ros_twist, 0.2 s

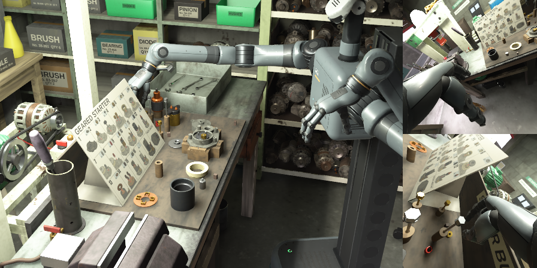R 778 -308 928, 9 0 -100, 77 64 7, 11, tips 17 27 124, 25 65 125, 6 44 75, -13 40 66. L 249 422 1176, 0 1 -100, -100 0 0, 96, tips 17 13 122, 29 -106 123, 6 -107 125, -18 -107 121. Base. Camera 677 1584 1848, -7 -87 -49, -100 8 -1

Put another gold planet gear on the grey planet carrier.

right_twist: {linear: {x: 0.001, y: -0.003, z: -0.158}, angular: {x: 0.00, y: 0.00, z: 0.00}}
right_gripper: {position: 0.011}
right_thumb: {thumb_x: 0.000, thumb_y: 0.000, thumb_z: 0.000}
right_index: {index_x: 0.000, index_y: 0.000, index_z: 0.000}
right_middle: {middle_x: 0.000, middle_y: 0.000, middle_z: 0.000}
right_ring: {ring_x: 0.000, ring_y: 0.000, ring_z: 0.000}
left_twist: {linear: {x: 0.000, y: 0.000, z: 0.000}, angular: {x: 0.00, y: 0.00, z: 0.00}}
left_gripper: {position: 0.096}
left_thumb: {thumb_x: 0.000, thumb_y: 0.000, thumb_z: 0.000}
left_index: {index_x: 0.000, index_y: 0.000, index_z: 0.000}
left_middle: {middle_x: 0.000, middle_y: 0.000, middle_z: 0.000}
left_ring: {ring_x: 0.000, ring_y: 0.000, ring_z: 0.000}
cmd_vel: {linear: {x: 0.000, y: 0.000}, angular: {z: 0.00}}
